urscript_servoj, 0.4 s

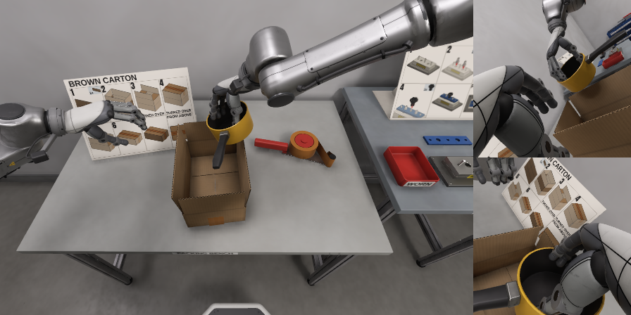R joints 100 44 -107 112 68 -32 64, 604 27 1065, -18 4 -98, 73 68 -10, 66, tips 13 18 137, 24 101 137, 8 98 136, -10 98 133. L joints 17 68 -31 95 -37 43 94, 571 283 1052, 24 -52 -82, -35 74 -57, 59, tips 12 -13 134, 24 -88 135, 7 -89 135, -12 -89 132. Torso joints 817. Base. Head 0 52. Camera 132 2 1508, 62 0 -79, 0 -100 0
servoj([1.7522, 0.7611, -1.8716, 1.9624, 1.1900, -0.5546, 1.1131]) # right
rq_move(94) # right
set_thumb([0.013, 0.018, 0.137]) # right
set_index([0.024, 0.101, 0.137]) # right
set_middle([0.008, 0.098, 0.136]) # right
set_ring([-0.010, 0.098, 0.133]) # right
servoj([0.3024, 1.1942, -0.5361, 1.6659, -0.6414, 0.7483, 1.6391]) # left
rq_move(110) # left
set_thumb([0.012, -0.013, 0.134]) # left
set_index([0.024, -0.088, 0.135]) # left
set_middle([0.007, -0.089, 0.135]) # left
set_ring([-0.012, -0.089, 0.132]) # left
set_torso([0.817])
set_base([0.000, 0.000, 0.0000])
set_head([-0.0012, 0.9023])

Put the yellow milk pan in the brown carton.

servoj([1.7763, 0.6109, -1.8550, 1.8282, 1.3412, -0.4897, 0.9564]) # right
rq_move(15) # right
set_thumb([0.009, -0.005, 0.134]) # right
set_index([0.025, 0.107, 0.136]) # right
set_middle([0.006, 0.108, 0.135]) # right
set_ring([-0.011, 0.110, 0.131]) # right
servoj([0.3017, 1.1941, -0.5357, 1.6676, -0.6417, 0.7472, 1.6391]) # left
set_base([0.000, 0.000, 0.0002])
